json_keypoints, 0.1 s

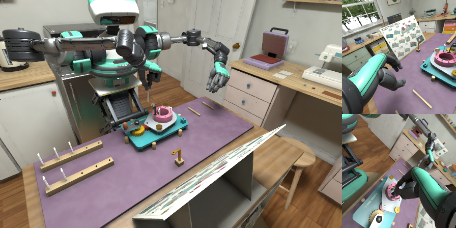R 428 -37 228, -5 2 -100, -20 98 3, 0, tips 15 40 124, 17 54 126, 7 44 65, -10 43 57, -22 42 52. L 519 253 177, 1 -47 -88, -88 41 -23, 31, tips 15 -24 124, 23 -69 125, 6 -70 125, -10 -40 66, -22 -39 60. Base. Camera 1005 -380 558, -64 52 -57, 61 79 4
{"right": {"points": [433.6, -39.5, 347.5, 430.0, -47.2, 227.4, 426.1, -27.6, 227.9], "thumb": [15.0, 40.4, 124.4], "index": [17.0, 54.4, 126.1], "middle": [6.5, 44.5, 64.7], "ring": [-9.7, 42.7, 57.0], "little": [-22.0, 41.6, 51.9]}, "left": {"points": [518.1, 309.6, 283.4, 496.7, 263.6, 171.7, 541.3, 242.7, 183.2], "thumb": [15.1, -24.0, 124.3], "index": [23.4, -69.5, 125.1], "middle": [6.0, -69.7, 125.1], "ring": [-10.2, -40.0, 65.9], "little": [-21.6, -38.6, 59.6]}, "base": [0.0, 0.0, 0.000]}

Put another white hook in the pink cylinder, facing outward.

{"right": {"points": [433.8, -12.6, 326.5, 430.5, -19.3, 206.3, 426.3, 0.2, 207.0], "thumb": [16.7, 49.3, 121.4], "index": [18.1, 45.4, 123.0], "middle": [6.5, 44.5, 64.6], "ring": [-9.8, 42.9, 57.0], "little": [-21.4, 40.8, 52.8]}, "left": {"points": [517.9, 309.6, 283.1, 496.5, 263.5, 171.5, 541.1, 242.7, 183.1], "thumb": [15.3, -24.1, 124.3], "middle": [6.2, -70.3, 125.1], "ring": [-10.3, -39.9, 65.9], "little": [-21.3, -38.6, 59.7]}}
